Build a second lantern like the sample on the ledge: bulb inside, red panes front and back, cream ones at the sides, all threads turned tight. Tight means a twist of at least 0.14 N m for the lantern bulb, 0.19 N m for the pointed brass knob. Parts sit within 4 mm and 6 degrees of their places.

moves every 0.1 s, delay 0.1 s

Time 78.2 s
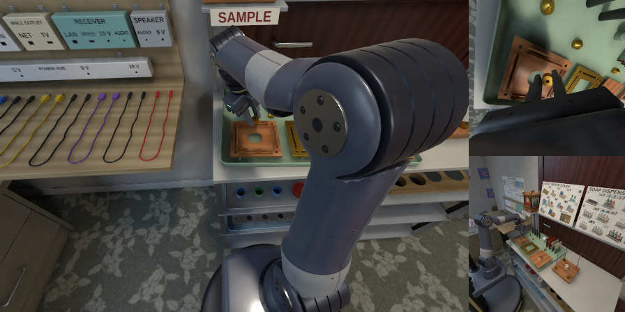C551 R522602365530595509572472563022e531524282

R546501472499513505500
R545501472499512506500
R546501471499512506500
R546501472500512505500
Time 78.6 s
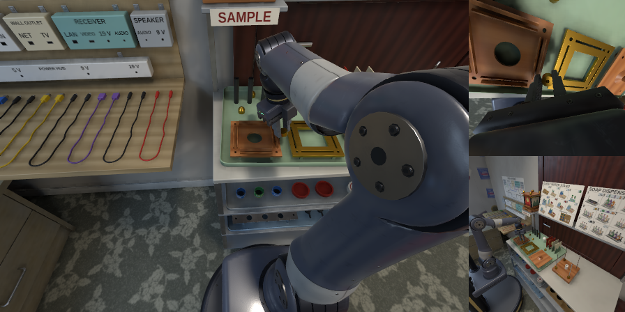C551 R542602352522598503585480549022e537522270

R545501473500513505500
R545501473500513506500
R546501473500512506500
R546501473500512505500
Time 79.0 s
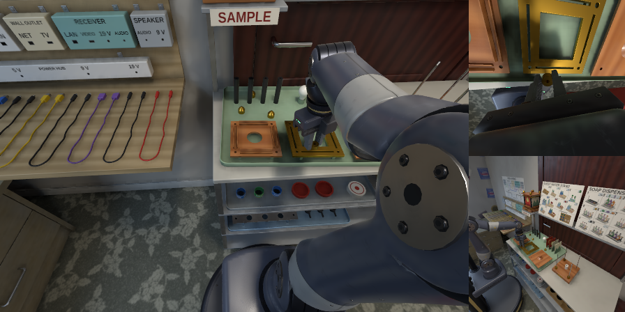C551 R561603340513599500594488532022e537522261

R545501474501512505500
R546500474501512505500
R546500474501512505500
R544501475501511504500
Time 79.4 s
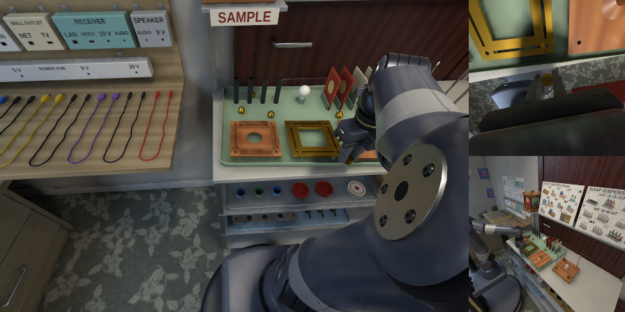C551 R580604329504600500599496514022e534522260

R537501480501509503500
R528500485501507502500
R515500492501504501500
R505500498
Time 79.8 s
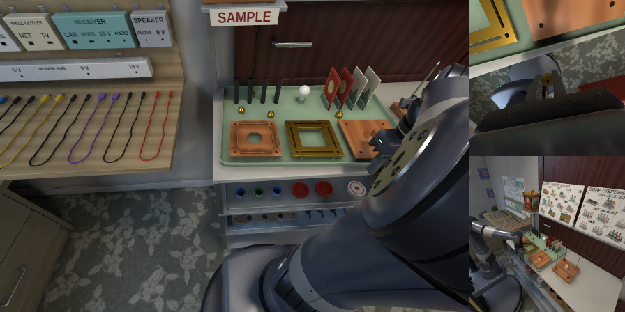C551 R592604322500600503600500503022e535522262

hold
hold
hold
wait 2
R500500501
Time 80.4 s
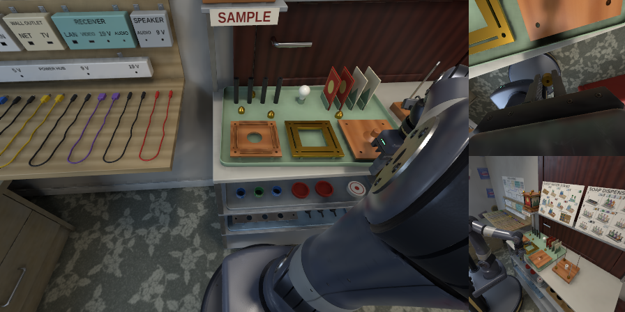C551 R592604322500600502600499503022e535522262

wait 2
R500500500
hold
R500499500
R500495500e501496501
R500489500e501490501
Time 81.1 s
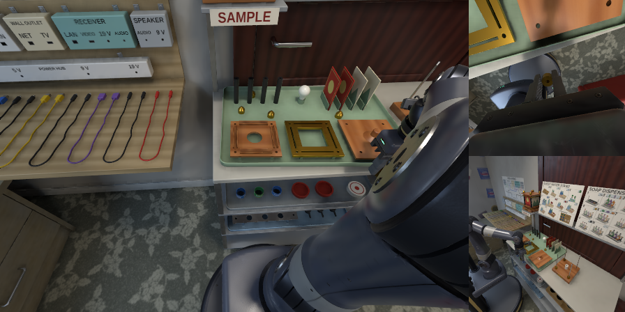C551 R592604322500600502600499503022e535521262

R500484500e501484501
R500481500e500481500
R500476500e500480500
R500475500e500480500
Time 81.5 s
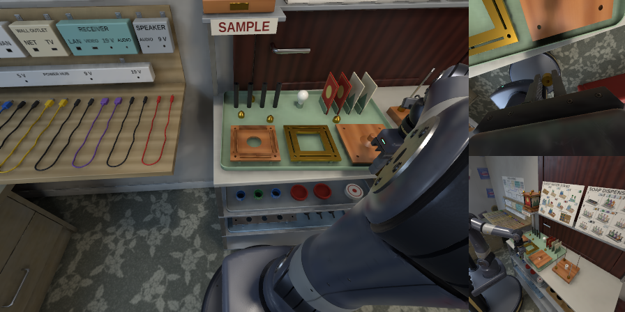C551 R592603322500600502600499503022e535521262

R500476500e500480500
R500478500e500480500
R500480500e501480501
R500481500e501480501
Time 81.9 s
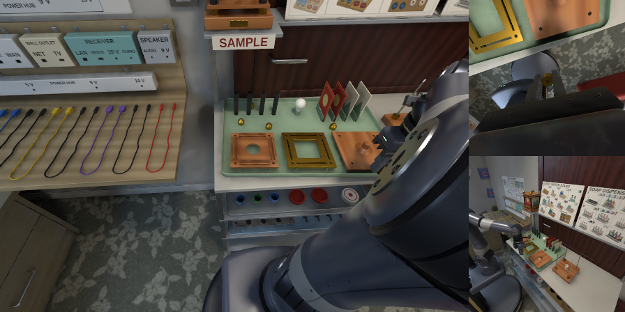C551 R592602322500600502600499503022e535521262

R500480500e501480501
R500479499e500479501
R500479499e500479501
R500479500e501479501
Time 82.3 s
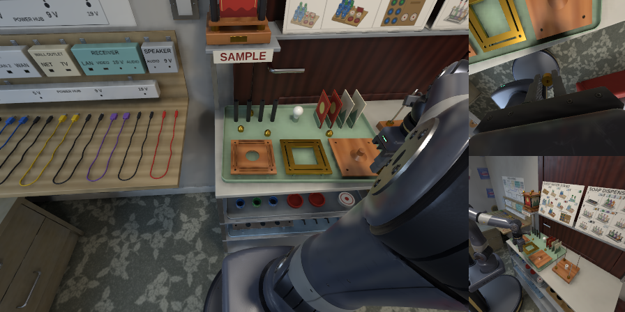C551 R592602322500600502600500503022e535521262

R500478500e501479501
R500478500e501479501
R501479500e501479501
R501480500e501479501
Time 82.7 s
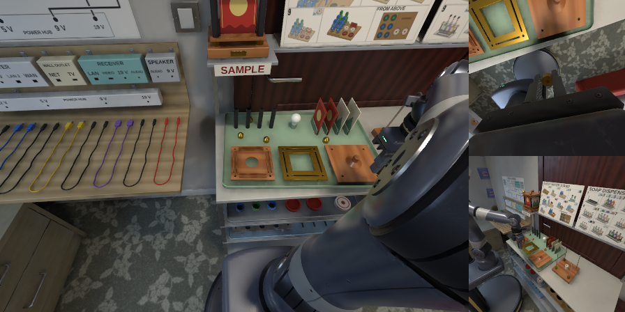C551 R592602322500600502600500503022e535521262

R500480500e501479501
R500478500e500479500
R500479500e500479500
R500479500e500479500
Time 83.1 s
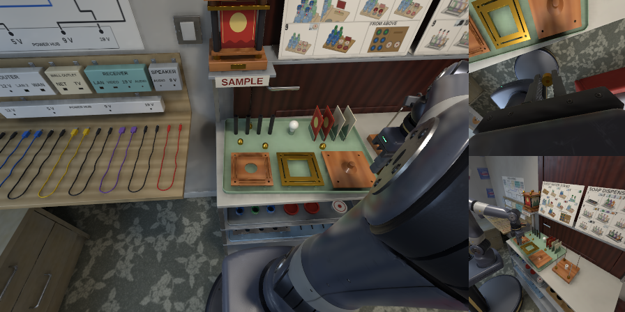C551 R592602322500600502600499503022e535521262

R500481500e501479501
R500484500e502479502
R500490500e501485502
R500495500
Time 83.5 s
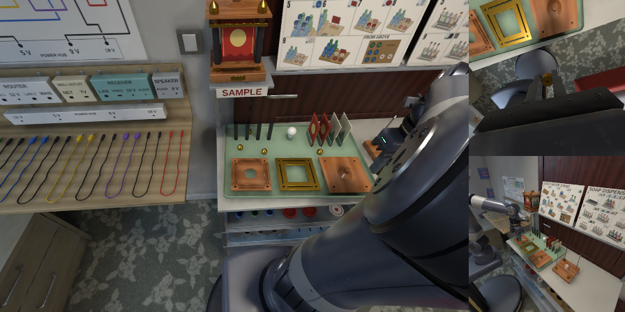C551 R592604322500600502600500503022e536521262

hold
hold
hold
hold
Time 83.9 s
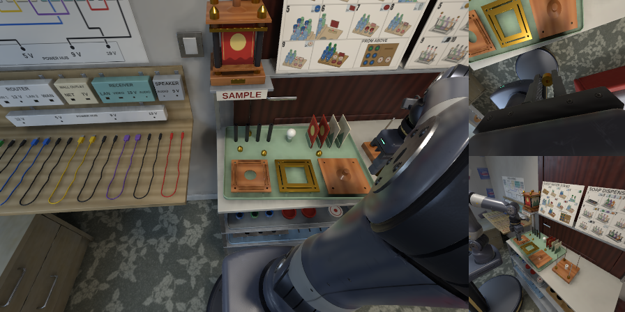C551 R592604322500600502600499503022e535522262

B500498500
B500490500
B499477500
B499463501
B498452501
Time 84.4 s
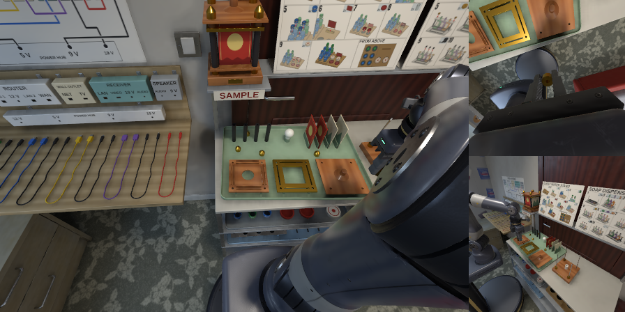C551 R593604322501600502600499503022e539522262

B498445500
B498440500
B498438501
B498440501
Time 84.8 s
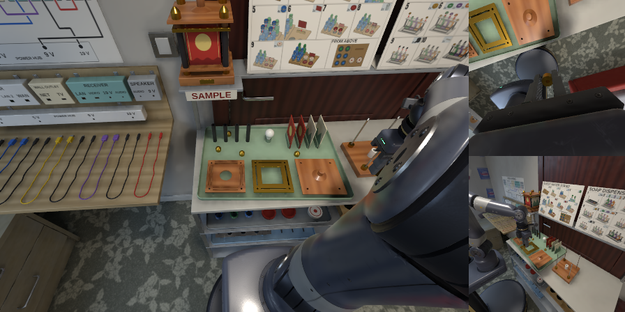C551 R592604322501600502600499503022e539522262

B498446501
B498453501
B499463500
B499476500
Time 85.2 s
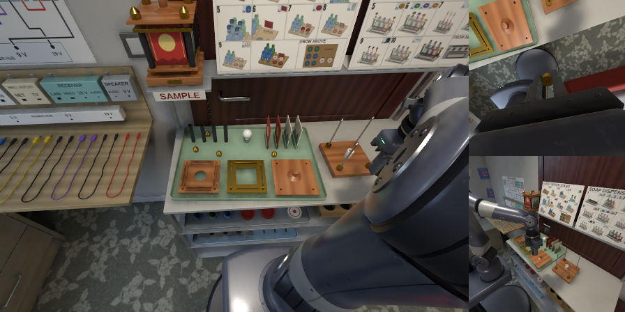C551 R592604322500600502600500503022e537522262

hold
hold
hold
hold
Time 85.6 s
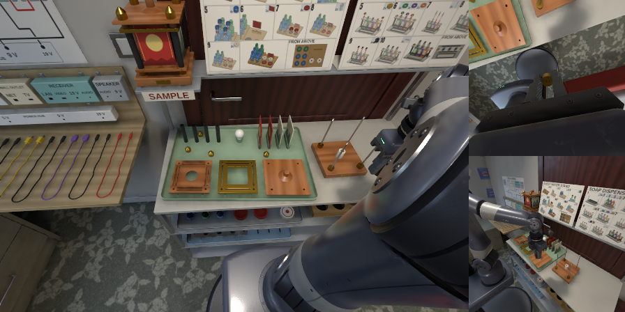C551 R592604322501600502600499503022e536522262

hold
R505502513500497500500
R511505528500494500500
R517507540500492500500
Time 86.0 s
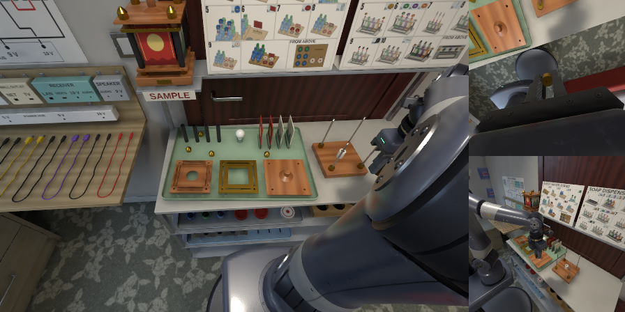C551 R594604326500600502600499506022e540522267

R519508546500490500500
R520509550500489500500
R521509551500489500500
R521508550500489500500
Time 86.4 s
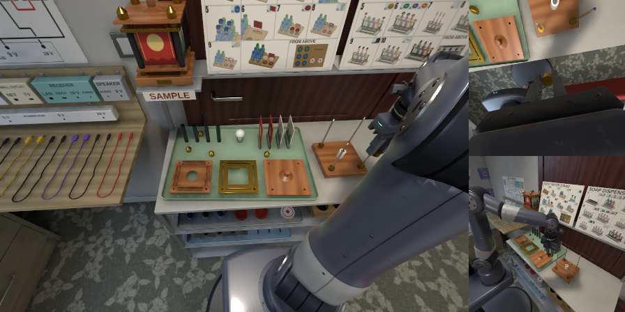C551 R602608346500600502598500521022e553526284

R520508550501489500500
R520509550501489500500
R520509550501489500500
R521508549500489500500
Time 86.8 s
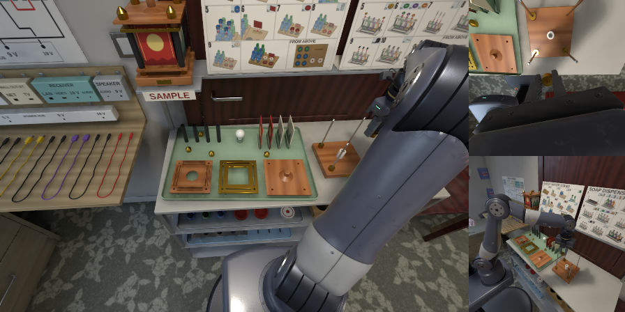C551 R611612368499600501593500537022e564535303

R521508549500489499500
R520508549501490499500
R519509547501490500500
R515512535501492500500
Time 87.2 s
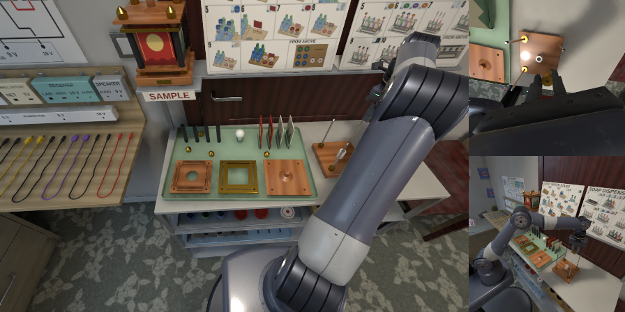C551 R621616389499600501586500551022e575553321

R509514521500495500500
R503507509
hold
hold
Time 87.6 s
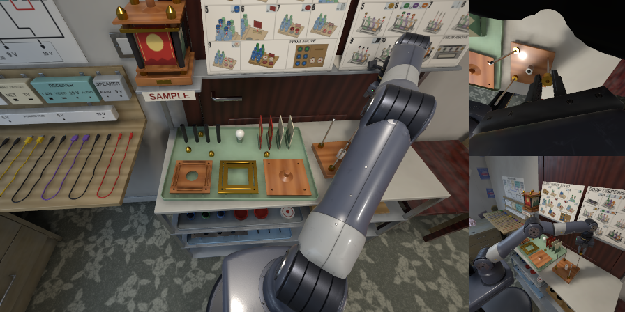C551 R624621397499600501582501557022e577561327

R500499499
R500499499501500500500
hold
hold
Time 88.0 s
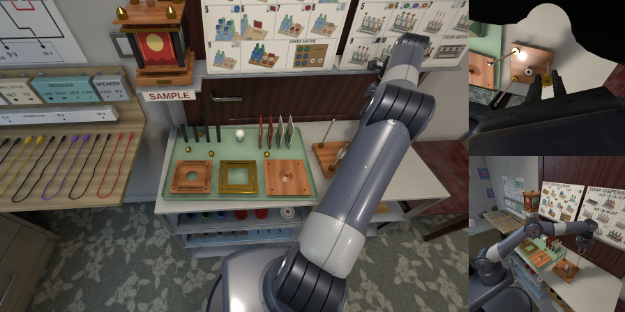C551 R624621397499600501582500557022e578561326

hold
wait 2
R499498498
hold
hold
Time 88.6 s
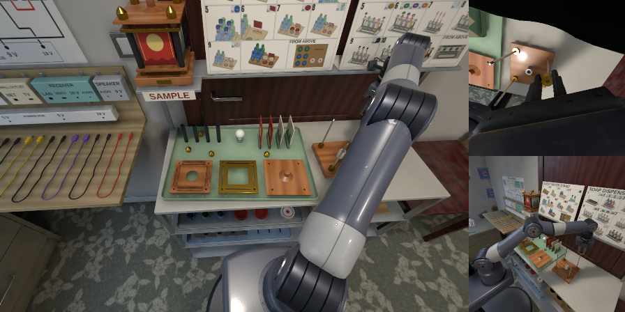C551 R624620397499600502582500557022e577560326

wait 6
R501503498
R502507498500500499500
R501507498
R500506499
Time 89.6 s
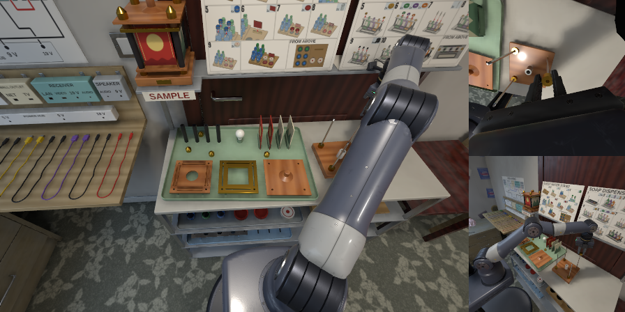C551 R625623397499600501582500557022e577560326

R500503499
hold
hold
R500505499501500501500
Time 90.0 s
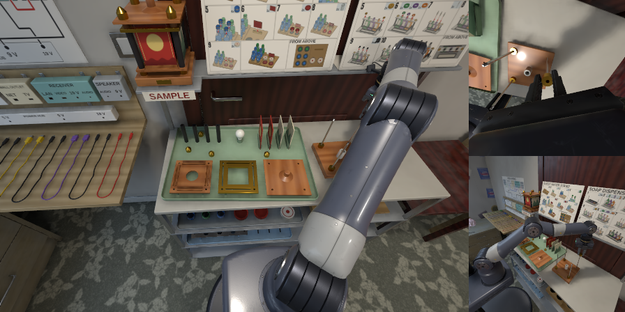C551 R625624397499600502582500557022e578560326

R500512499502500502500
R500513499507500505500
R500510499512500508500
R500508499514500510500
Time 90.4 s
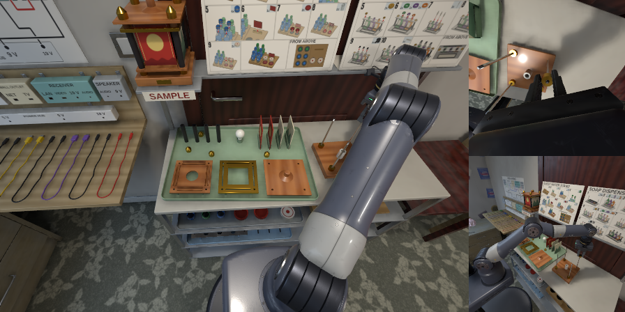C551 R624629397494599509582500557022e579558323

R500510499515500510500
R499510500516500510500
R499509500515500511500
R499509500515500511500
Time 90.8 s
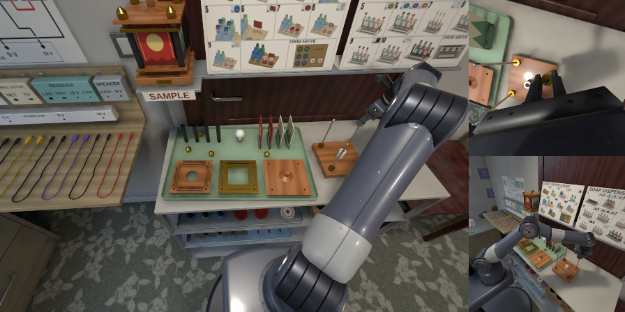C551 R624633397479593531582500557021e583556317

R500510499515500510500
R500514499513500508500
R500522499509500506500
R500533499505500504500
